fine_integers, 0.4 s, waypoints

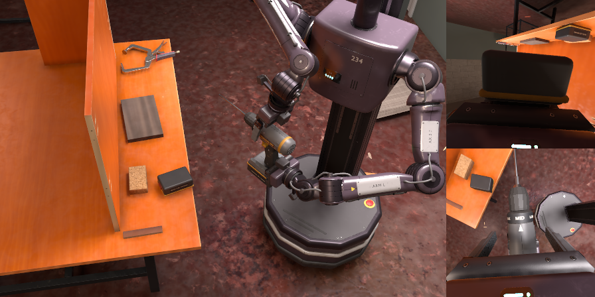R 410 -102 346, -5 -23 -97, -98 21 0, 102. L 406 -117 203, -21 -97 -10, 98 -21 0, 62. Camera 1380 408 1423, -56 -39 -73, -58 81 1
41031,-10248,34645,18476,-22929,2212,10183,40577,-11707,20303,14477,11635,-13092,6193

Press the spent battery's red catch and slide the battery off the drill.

40818,-10693,39023,19408,-24090,583,10183,40549,-11604,20538,15072,10196,-11675,5167
